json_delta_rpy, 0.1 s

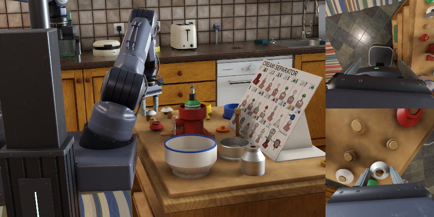R 607 -252 835, 0 0 -100, -68 73 0, 57. L 374 50 1107, 0 0 -100, 0 -100 0, 110. Base. Camera -1197 -342 1328, 97 2 -26, 1 -100 -4

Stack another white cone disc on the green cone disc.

{"right": {"position": {"x": -16.1, "y": -10.4, "z": 15.6}, "grip": 0.46}, "left": {"position": {"x": -0.1, "y": 0.5, "z": 0.0}}}
